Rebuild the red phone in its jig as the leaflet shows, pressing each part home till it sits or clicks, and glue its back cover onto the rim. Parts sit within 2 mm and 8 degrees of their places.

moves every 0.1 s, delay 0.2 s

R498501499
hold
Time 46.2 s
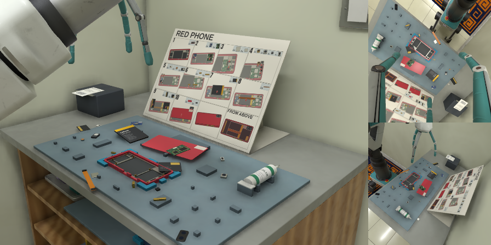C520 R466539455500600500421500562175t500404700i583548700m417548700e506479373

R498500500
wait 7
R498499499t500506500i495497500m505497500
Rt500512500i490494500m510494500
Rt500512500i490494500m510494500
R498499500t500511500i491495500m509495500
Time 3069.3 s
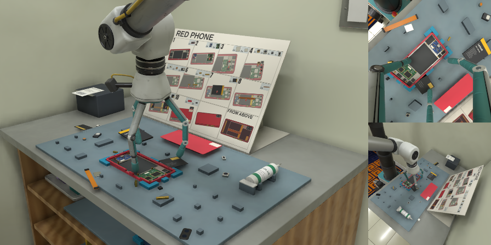C520 R484594448496599515546489588114t500436700i555531700m446532700e517477363

R497511501500497500500
R496508501499494501500
R496508501
R497508501500496501500
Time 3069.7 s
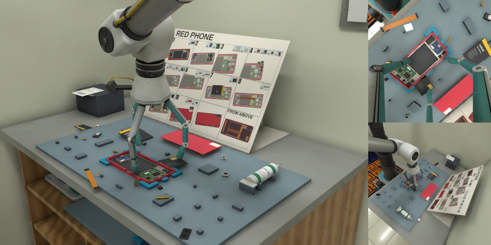C520 R483595448496599515545488589115t500436699i555531700m444531699e516478363

hold
Rm504503501
Rm505504501
Rm506505501
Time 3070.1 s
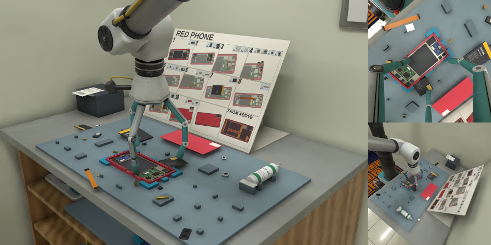C520 R483595449496599514541489590116t500436699i555531700m441529699e516478365

hold
Rm507505502
Rm507505502
Rt500501500m507505502
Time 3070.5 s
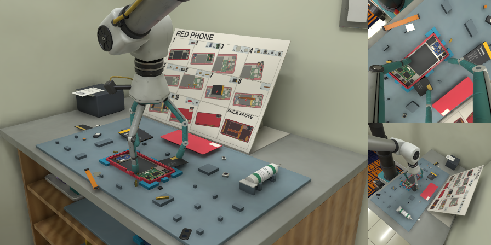C520 R483595449496599513542489590116t500436699i555531700m442531698e516478365

Rm507504502
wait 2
Rt500502501m506502501
hold
Rm505501501
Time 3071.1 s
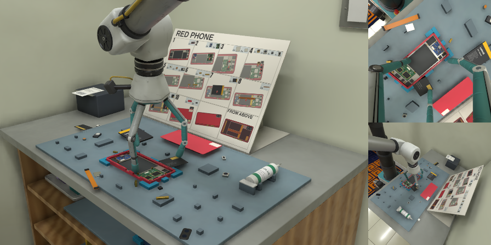C520 R483595449496599514542489590116t500435699i555531700m445534699e516478365

Rm505500502
R499507498
R500502498501502502500m504499502
R501497497501505501500t500503501m503498501e502495495
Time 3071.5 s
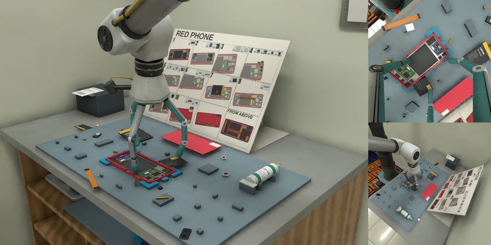C520 R483595449496599514541489590116t500435699i555531700m446535699e516478365

R500496497501505501500m502497501
Rt500501500m500496500
Rt500498499m498497499
Rm497499499
